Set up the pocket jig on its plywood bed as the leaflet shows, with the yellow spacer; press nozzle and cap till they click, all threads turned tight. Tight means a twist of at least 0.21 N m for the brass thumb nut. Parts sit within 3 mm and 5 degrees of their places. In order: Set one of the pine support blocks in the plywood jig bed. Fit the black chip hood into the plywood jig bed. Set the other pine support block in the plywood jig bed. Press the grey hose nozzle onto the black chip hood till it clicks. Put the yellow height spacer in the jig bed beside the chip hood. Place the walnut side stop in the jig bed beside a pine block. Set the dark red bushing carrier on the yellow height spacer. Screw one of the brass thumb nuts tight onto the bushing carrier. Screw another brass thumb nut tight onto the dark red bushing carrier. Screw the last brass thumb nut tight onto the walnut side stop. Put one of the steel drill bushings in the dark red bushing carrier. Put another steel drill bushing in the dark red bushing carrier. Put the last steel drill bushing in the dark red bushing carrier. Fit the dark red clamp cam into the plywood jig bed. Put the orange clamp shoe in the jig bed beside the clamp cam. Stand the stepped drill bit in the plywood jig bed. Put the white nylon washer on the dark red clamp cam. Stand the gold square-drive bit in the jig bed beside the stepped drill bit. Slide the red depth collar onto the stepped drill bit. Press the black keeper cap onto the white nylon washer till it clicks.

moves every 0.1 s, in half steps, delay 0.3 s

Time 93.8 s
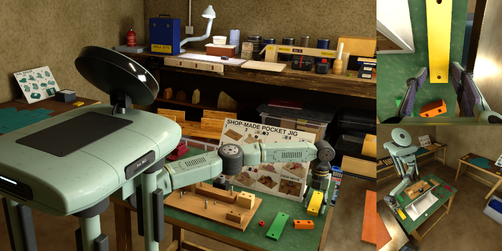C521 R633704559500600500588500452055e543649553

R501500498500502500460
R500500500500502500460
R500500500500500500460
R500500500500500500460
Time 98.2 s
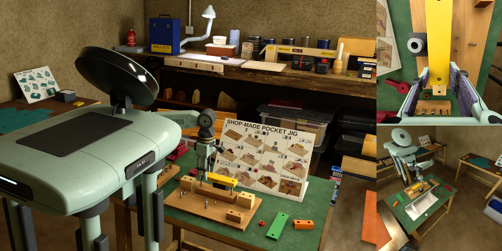C521 R522681585500600500452500412041e435637602

R500502500
R500504500
R500504500
R500506500
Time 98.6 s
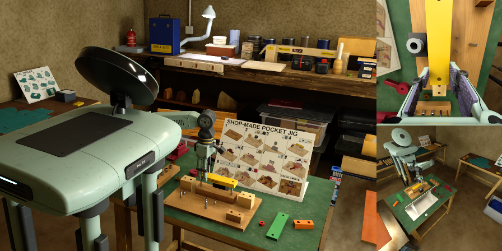C521 R522681585500600500452500412041e435637602

R500506500
R500506500
R500504500
hold
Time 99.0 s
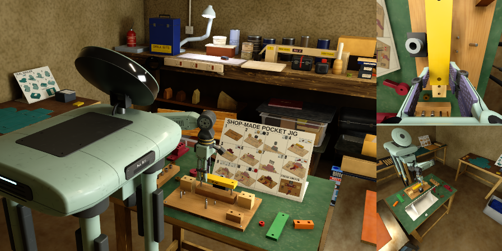C521 R522683585500600500452500412041e435638602

hold
hold
R500512500
R500524500
R500532500
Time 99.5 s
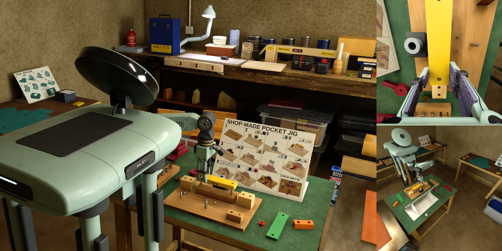C521 R522683585500600500452500412041e434638602

R500532500
R500530500
R500524500
R500514500
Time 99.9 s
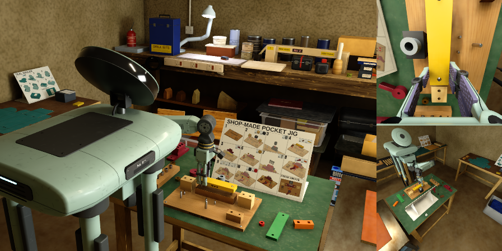C521 R522690585500600500452500412041e434641602

R500504500
hold
hold
R500502500500500500510
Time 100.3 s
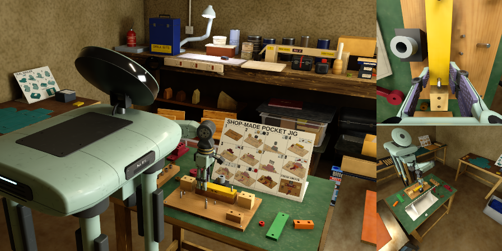C521 R522693585500600500452500412041e434642603

R500502500500500500508
hold
hold
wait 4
R500486500
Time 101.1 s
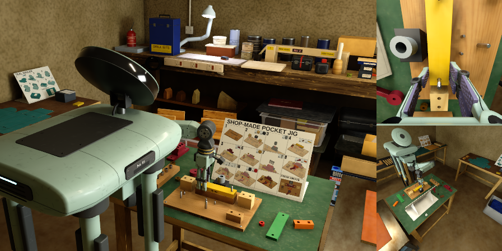C521 R522693585500600500452500412049e434642603

R500460500
R501442503500494500496
R501438507500480500500
R499446517500468500500
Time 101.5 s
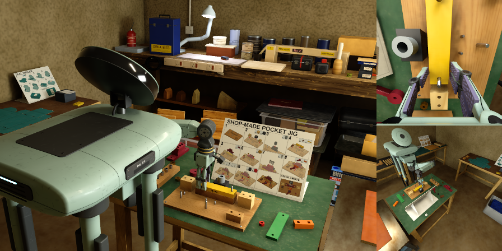C521 R522689585500600500452500412049e434641602

R499454532500462500500
R500464544500462500500
R500476550499462502500
R497486556500462500500
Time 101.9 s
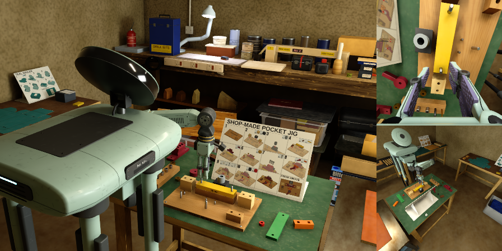C521 R522676590500600500475500403045e434633600

R497492560500462500500
R498496558500462500500
R500500559500462500500
R499500556502462501500
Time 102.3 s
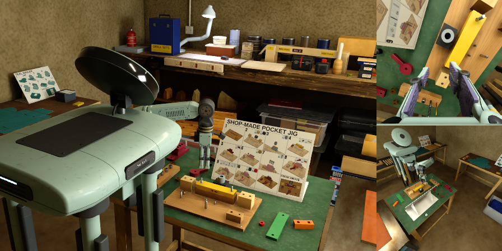C521 R521673601500600499499499400045e433630599

R498500558502462501500
R498500558503462499500
R500500559501462498500
R499500556500464500500
